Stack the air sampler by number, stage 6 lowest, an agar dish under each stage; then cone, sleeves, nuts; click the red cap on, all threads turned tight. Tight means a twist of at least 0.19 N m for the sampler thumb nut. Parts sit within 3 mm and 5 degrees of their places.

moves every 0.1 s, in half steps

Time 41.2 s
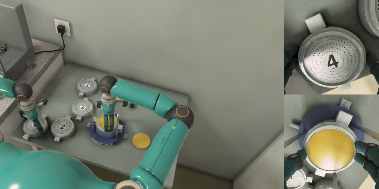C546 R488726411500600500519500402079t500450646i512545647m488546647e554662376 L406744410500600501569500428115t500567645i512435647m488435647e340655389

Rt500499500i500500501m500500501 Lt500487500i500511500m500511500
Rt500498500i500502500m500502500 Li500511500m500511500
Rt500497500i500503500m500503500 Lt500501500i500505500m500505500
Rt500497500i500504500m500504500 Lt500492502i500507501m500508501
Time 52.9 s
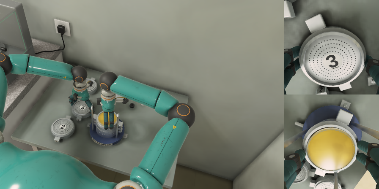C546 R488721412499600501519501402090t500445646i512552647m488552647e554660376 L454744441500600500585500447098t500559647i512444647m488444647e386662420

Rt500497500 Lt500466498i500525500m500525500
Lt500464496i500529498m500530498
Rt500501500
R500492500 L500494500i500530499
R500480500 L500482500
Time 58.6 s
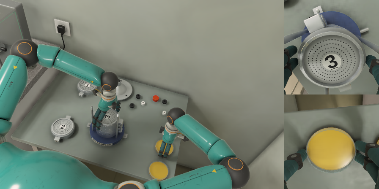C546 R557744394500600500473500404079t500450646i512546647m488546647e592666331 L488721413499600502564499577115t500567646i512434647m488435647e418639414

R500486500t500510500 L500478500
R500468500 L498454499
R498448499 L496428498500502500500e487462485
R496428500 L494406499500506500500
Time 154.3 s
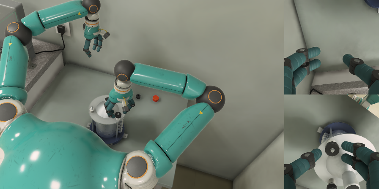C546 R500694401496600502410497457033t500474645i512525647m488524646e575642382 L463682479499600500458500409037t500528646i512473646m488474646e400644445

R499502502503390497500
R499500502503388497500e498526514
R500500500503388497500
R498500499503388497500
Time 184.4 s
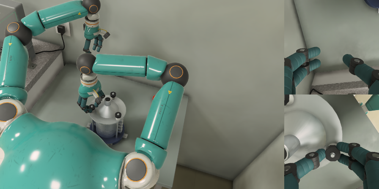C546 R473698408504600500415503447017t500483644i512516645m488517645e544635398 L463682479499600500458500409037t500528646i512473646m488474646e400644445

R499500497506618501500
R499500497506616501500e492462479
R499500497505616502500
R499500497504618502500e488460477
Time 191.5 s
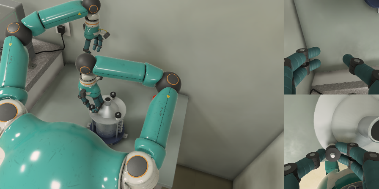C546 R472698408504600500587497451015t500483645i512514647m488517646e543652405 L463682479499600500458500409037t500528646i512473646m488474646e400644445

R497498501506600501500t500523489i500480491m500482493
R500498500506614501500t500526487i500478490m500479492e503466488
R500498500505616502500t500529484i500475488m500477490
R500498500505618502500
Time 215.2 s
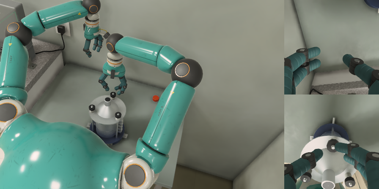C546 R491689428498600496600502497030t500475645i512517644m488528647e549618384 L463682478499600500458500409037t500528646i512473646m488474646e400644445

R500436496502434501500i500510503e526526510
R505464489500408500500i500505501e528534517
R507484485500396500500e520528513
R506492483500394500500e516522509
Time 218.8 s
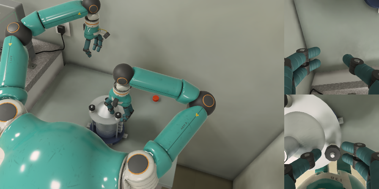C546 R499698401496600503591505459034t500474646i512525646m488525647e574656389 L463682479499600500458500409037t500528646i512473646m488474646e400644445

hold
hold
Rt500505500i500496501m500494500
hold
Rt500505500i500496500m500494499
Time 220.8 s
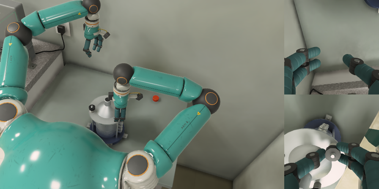C546 R500698401497600502505502400016t500483645i512516646m488517647e575649386 L463682479499600500458500409037t500528646i512473646m488474646e400644445

R501498498498616504500t500528485i500479491m500476489
R501498498498616504500t500523489i500483493m500480491e503472484
R501498498497614503500t500524489m500479491
R498498499497614503500t500527487i500480492m500477490e500470485
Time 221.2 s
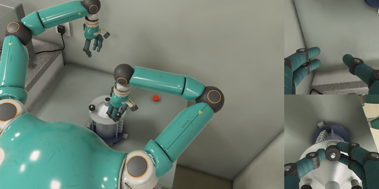C546 R500698401497600502428499430016t500483645i512516646m488517647e575643383 L463682479499600500458500409037t500528646i512473646m488474646e400644445

R498498499496616505500t500529484i500478490m500474488
R499498497496616505500m500475488
R498498499498608504500e496470485
R498498499498598504500
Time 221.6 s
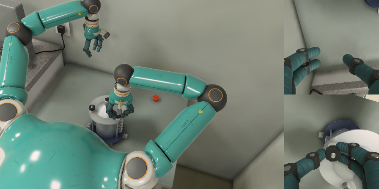C546 R500698400497600502400496506016t500483644i512516646m488517647e574637380 L463682479499600500458500409037t500528646i512473646m488474646e400644445

R498498499498584504500
R498498499497570503500
R497498501497550501500
R497498501499524502500t500526487i500480491m500476489
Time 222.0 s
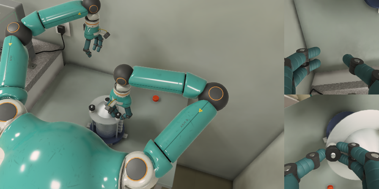C546 R500698400497600502417496555016t500483644i512516646m488517647e574634378 L463682479499600500458500409037t500528646i512473646m488474646e400644445

Rt500522490i500484493m500480491
Rt500524488i500482492m500477490
Rt500527486i500479491m500475489
R500498500500510500500t500529485i500478490m500474488e498490495
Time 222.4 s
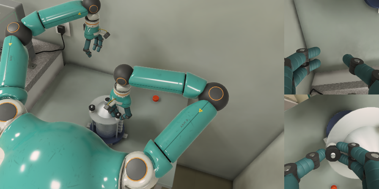C546 R500698400496600502418496557016t500483644i512516646m488517647e574634378 L463682479499600500458500409037t500528646i512473646m488474646e400644445

R498498499500530500500
R498498499499554502500t500526487i500480491m500476489
R498498499498576504500t500521491i500485494m500480492
R497498501498588504500t500523489i500483492m500478490e493476486
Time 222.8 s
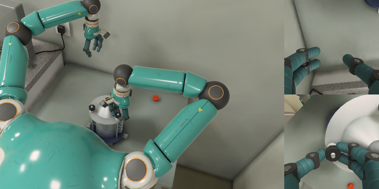C546 R500698400496600502445496583016t500483644i512516646m488517647e573631377 L463682479499600500458500409037t500528646i512473646m488474646e400644445

R497498501497592503500t500520491i500485494m500480492
R497498501497588503500
R498498499499578502500t500522490i500484493m500479491
R498498499499568502500t500520491i500485494m500480492e492480488
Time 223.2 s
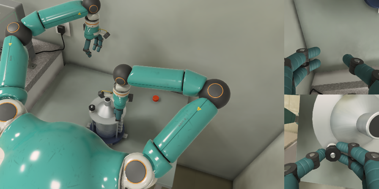C546 R500698400497600502505498600016t500483645i512516646m488517647e571627375 L463682479499600500458500409037t500528646i512473646m488474646e400644445

R498498499499558502500
R498496499499540502500
R498498499499518502500t500522490i500484493m500479491
Rt500524488i500481492m500476489
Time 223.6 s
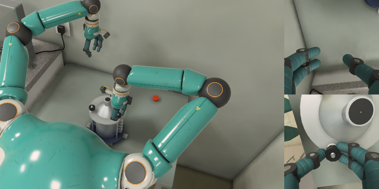C546 R500698400496600502534499594016t500483645i512516646m488517647e570624373 L463682479499600500458500409037t500528646i512473646m488474646e400644445

Rt500527486i500479490m500474487
Rt500528485i500478490m500473487
R500496500500512500500
R498496499500536500500
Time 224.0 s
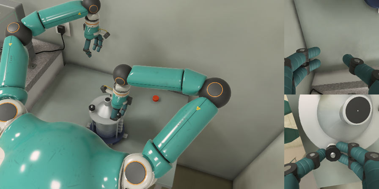C546 R500698400496600502541499591016t500483645i512515646m488517647e570624373 L463682479499600500458500409037t500528646i512473646m488474646e400644445

R497498501499564502500
R497498501497588503500
R497496501497598503500e495490496
R497496501497592503500
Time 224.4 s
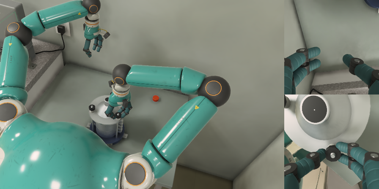C546 R499698400497600502587502550015t500484644i512515646m488517647e569622372 L463682479499600500458500409037t500528646i512473646m488474646e400644445

R498496499498580504500
R498496499499566502500
R498498499499546502500
R498496499499522502500
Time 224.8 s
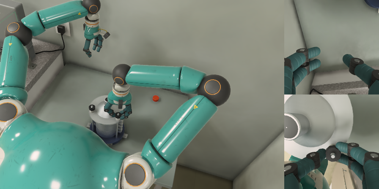C546 R499698400497600502599503511015t500484644i512515646m488517647e568620371 L463682479499600500458500409037t500528646i512473646m488474646e400644445

hold
R498498499500502500500
hold
hold
R499494497t500514494i500489496m500486495
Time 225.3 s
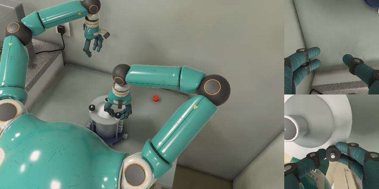C546 R499698400497600502600503509015t500484644i512515646m488517647e567619371 L463682479499600500458500409037t500528646i512473646m488474646e400644445

R499492497500496500500t500501500i500499500m500499500
R499488497500476500500t500499500i500501500m500501500
R499482497500450500500t500498500i500502500m500502500e507504499
R499482497503420499500t500497499i500503499m500502499e510510502
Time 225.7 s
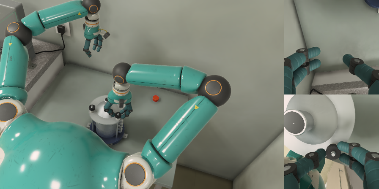C546 R499696400496600502596503527020t500482645i512518647m488520648e568620371 L463682479499600500458500409037t500528646i512473646m488474646e400644445

R501486498503396497500t500494500i500506499m500505499e511520509
R503496499504386495500e513528515
R504500500504382495500t500496501m500503500
R503500499503382497500
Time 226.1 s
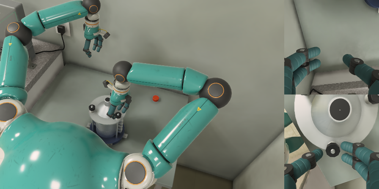C546 R499695400496600503548499588031t500476645i512524646m488525647e571625373 L463682479499600500458500409037t500528646i512473646m488474646e400644445

R503500499502382496500t500498500e510528516
R503500499503384497500t500499500
R502500501503382497500
R502500501504382495500e506526516
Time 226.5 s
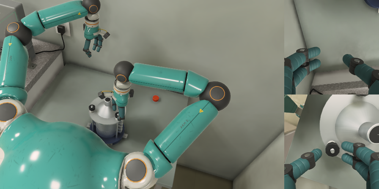C546 R500694400496600502464496593032t500475645i512524646m488525647e574632377 L463682479499600500458500409037t500528646i512473646m488474646e400644445

R502502501504382495500
R501506503503384497500
R501512503502386496500e505532518
R501516503503404497500e501524513
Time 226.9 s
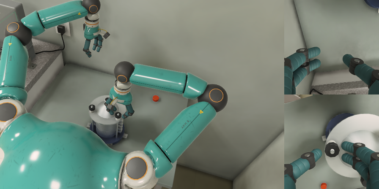C546 R500696400496600502406496533033t500475645i512524646m488525647e575638380 L463682479499600500458500409037t500528646i512473646m488474646e400644445

R502516501503428497500
R500510500501460498500
hold
R500500500500498500500
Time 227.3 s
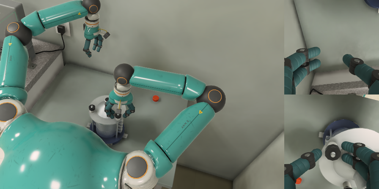C546 R500698400496600502400497499033t500475645i512524646m488525647e575641382 L463682479499600500458500409037t500528646i512473646m488474646e400644445

R500500500
Rt500504500i500496500m500495500
Rt500505500
Ri500496500m500495500
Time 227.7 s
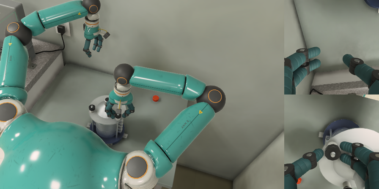C546 R500698401496600502400496499025t500478645i512521646m488521647e575641382 L463682479499600500458500409037t500528646i512473646m488474646e400644445

Rt500505500i500496500m500495500
Rt500505500i500496500m500495500
Ri500496500m500495500
Rt500501500i500499500m500499500
Rt500511495i500492497m500491496
Rt500523489i500483493m500482492
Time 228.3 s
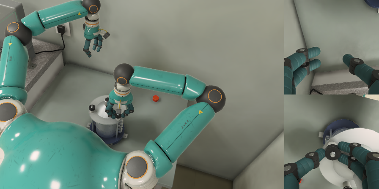C546 R500698401496600502400496499018t500482645i512518647m488517647e575641382 L463682479499600500458500409037t500528646i512473646m488474646e400644445

Rt500530483i500476489m500476488
R500500500500504500500i500478490m500477489
R500498500500522500500i500478490
R499498497499542502500t500528485m500477490
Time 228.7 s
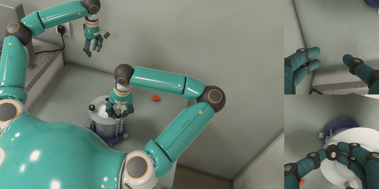C546 R500698400497600502400497506014t500484644i512517646m488515646e575641382 L463682479499600500458500409037t500528646i512473646m488474646e400644445

R499500497499566502500
R499498497498584504500e497478488
R499498497498592504500
R498498499497590503500
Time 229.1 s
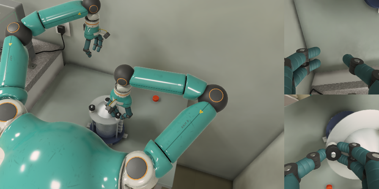C546 R500698400496600503419495558014t500484644i512516646m488516646e575637379 L463682479499600500458500409037t500528646i512473646m488474646e400644445

R498498499497584503500e494476489
R498498499498576504500
R498498499499564502500
R497498501499550502500
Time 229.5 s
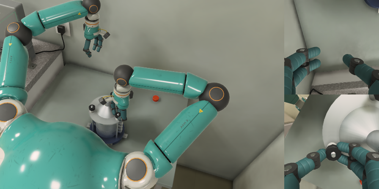C546 R500698400496600503461496592014t500485644i512516646m488516646e574633378 L463682479499600500458500409037t500528646i512473646m488474646e400644445

R499498502499530502500
hold
hold
R499498502499524502500
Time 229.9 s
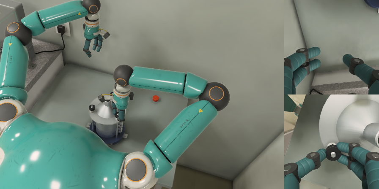C546 R500698400496600503473496596014t500484644i512516646m488516646e574633377 L463682479499600500458500409037t500528646i512473646m488474646e400644445

R497498501497548501500
R499498502497558501500e493480492
R499500502499556502500
R504500502499538502500i500482492m500473488
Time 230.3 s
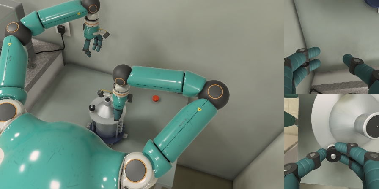C546 R499698400496600503508497600014t500484644i512512645m488518647e572630376 L463682479499600500458500409037t500528646i512473646m488474646e400644445

hold
Ri500486494m500471487
hold
R509500500501506498500
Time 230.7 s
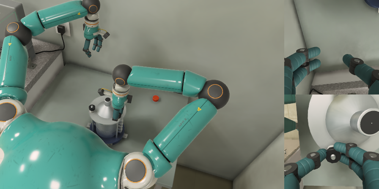C546 R499698400496600503514498599013t500485644i512512645m488518647e572629376 L463682479499600500458500409037t500528646i512473646m488474646e400644445

R507500499498526499500
R507500499497546501500
R509500500497556501500
R510500498497556501500
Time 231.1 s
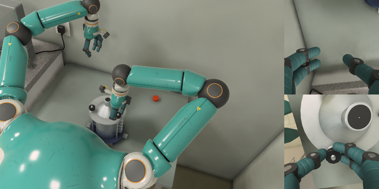C546 R498698400496600503539499592013t500484644i512510645m488520647e572628376 L463682479499600500458500409037t500528646i512473646m488474646e400644445

R510500498497538501500i500489494m500469485
hold
hold
hold
R511498496t500515494i500495498m500483494
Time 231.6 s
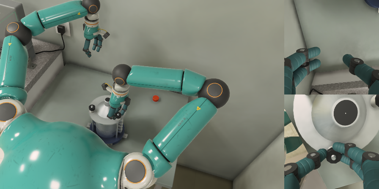C546 R498698400495600503553500585013t500484644i512510645m488520647e571627375 L463682479499600500458500409037t500528646i512473646m488474646e400644445

Rt500499500i500500501m500499500
R511496496t500499500i500501500m500501500
R509494495t500498500i500503500m500502500
R506488496t500498499i500504499m500504500e498488490
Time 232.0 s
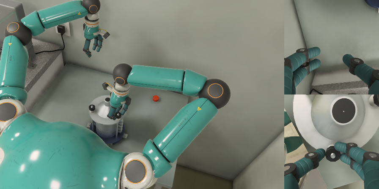C546 R499697400495600503554500584020t500481645i512514646m488522648e572627375 L463682479499600500458500409037t500528646i512473646m488474646e400644445

R503476497t500494499i500510499m500506499
R499452502500490500500t500492500i500511500m500503500
R493432510500478500500t500495501m500501500
R490436522500456500500i500505501m500499500
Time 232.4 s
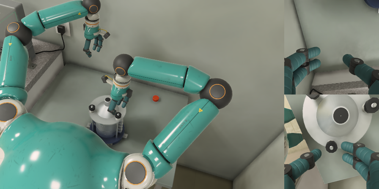C546 R499686402495600503544500590034t500474645i512524646m488526647e571624372 L463682478499600500458500409037t500528646i512473646m488474646e400644445

R491456531500436500500
R493480536500426500500
R492494538501426498500e485520533
R493500536501424498500e483520534
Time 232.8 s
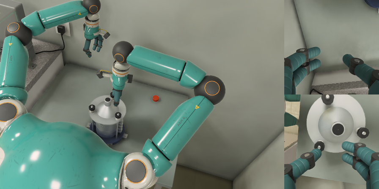C546 R497682409495600500492499600034t500474645i512525646m488525647e568627378 L463682479499600500458500409037t500528646i512473646m488474646e400644445

R493502536500424500500e485522533
R493504536500424500500
R493506536501424498500
R493506536501424498500
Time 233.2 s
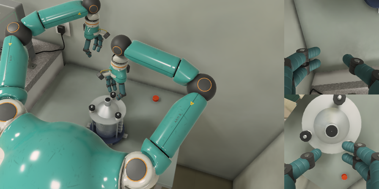C546 R495683417496600498440499580034t500474645i512525646m488525647e565633386 L463682479499600500458500409037t500528646i512473646m488474646e400644445

R493506536500424500500
R493508536500424500500e479522528
R493514536500426500500e480522526
R491526535502428501500e481528527
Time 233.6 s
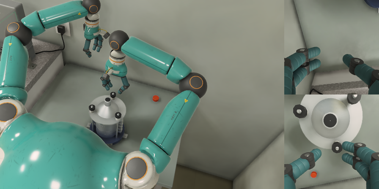C546 R493685425497600495407499537034t500474645i512525646m488525647e560638392 L463682479499600500458500409037t500528646i512473646m488474646e400644445

R491538531502434501500
R496548518500460500500
R499550506500486500500
R500544500
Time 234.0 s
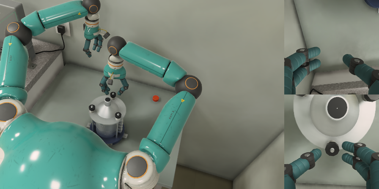C546 R492695428498600495401499512034t500474645i512525646m488525647e559645396 L463682479499600500458500409037t500528646i512473646m488474646e400644445

R501530498
R500514500
R500506500
hold
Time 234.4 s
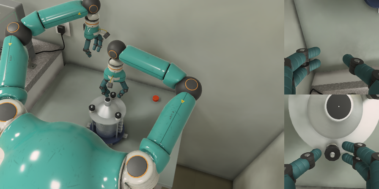C546 R492698428498600495401499513034t500474645i512525646m488525647e560648397 L463682479499600500458500409037t500528646i512473646m488474646e400644445

hold
Rt500504500i500496500m500494499
Rt500505500
Rt500505500i500495500m500494500
Rt500505500i500496500m500495500
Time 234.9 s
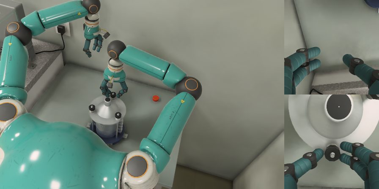C546 R492698428498600495401499513025t500478645i512522646m488520647e560648397 L463682479499600500458500409037t500528646i512473646m488474646e400644445

Rt500505500i500496500m500495500
Rt500501500i500496500m500494500
Rt500499500i500496501m500499500
Ri500495500m500500499
R500500500t500503499i500499500m500497499
